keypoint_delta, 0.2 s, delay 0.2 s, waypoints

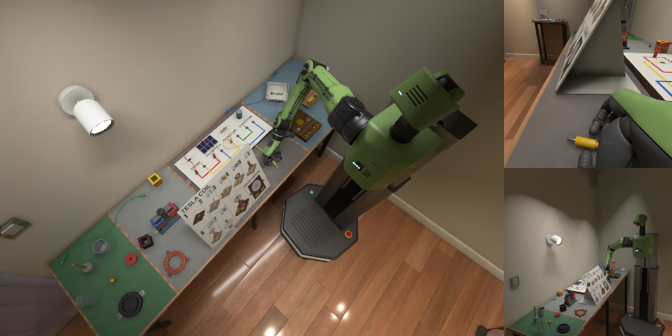R 132 1241 626, 25 87 -43, -86 0 -51, 14, tips 18 26 106, 17 67 108, 7 43 74, -10 41 66. Base. Camera 1238, 1 90 44, 100 -1 0

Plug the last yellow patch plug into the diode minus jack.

R500500500496500498504500502t500504500i500496500m500500500r500500500 B500500501
